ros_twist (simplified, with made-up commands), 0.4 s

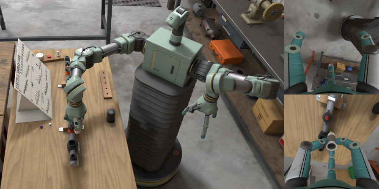R 630 -188 1057, -1 0 -100, -48 88 1, 22, tips 0 -19 146, 16 9 147, -17 10 146. L 385 324 1214, -1 0 -100, 0 -100 0, 142, tips 0 82 147, 71 -41 147, -71 -41 147. Base. Camera 1281 405 2154, -65 -28 -70, -51 85 13

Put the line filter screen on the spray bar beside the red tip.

right_twist: {linear: {x: -0.002, y: -0.003, z: 0.002}, angular: {x: 0.00, y: 0.01, z: 0.00}}
right_gripper: {position: 0.007}
right_thumb: {thumb_x: 0.000, thumb_y: 0.000, thumb_z: 0.000}
right_index: {index_x: 0.000, index_y: 0.000, index_z: 0.000}
right_middle: {middle_x: 0.000, middle_y: 0.000, middle_z: 0.000}
left_twist: {linear: {x: -0.003, y: -0.003, z: 0.002}, angular: {x: 0.00, y: 0.00, z: 0.00}}
left_gripper: {position: 0.142}
left_thumb: {thumb_x: 0.000, thumb_y: 0.000, thumb_z: 0.000}
left_index: {index_x: 0.000, index_y: 0.000, index_z: 0.000}
left_middle: {middle_x: 0.000, middle_y: 0.000, middle_z: 0.000}
cmd_vel: {linear: {x: 0.110, y: -0.077}, angular: {z: 0.149}}
